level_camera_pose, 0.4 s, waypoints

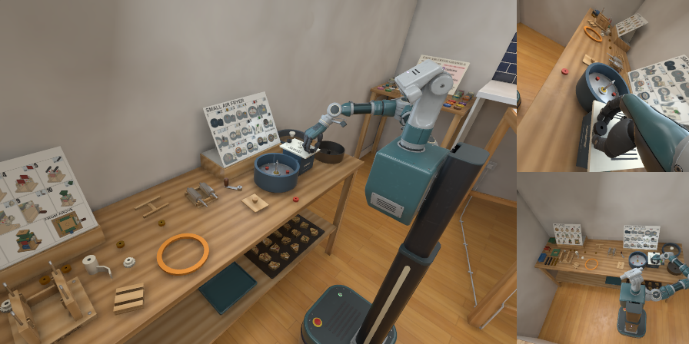R 306 667 1224, -1 100 1, -90 0 -43, 25, tips 15 27 124, 23 67 125, 7 66 125, -10 40 66, -22 39 60. Base. Camera 815, 3 55 83, 100 -5 0
R577667556499600501410500457025t500500500i500500500m500500500r500500500l500500500 B500500500

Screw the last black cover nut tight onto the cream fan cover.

R577667556499600501401499490022t500502500i500495500m500497500
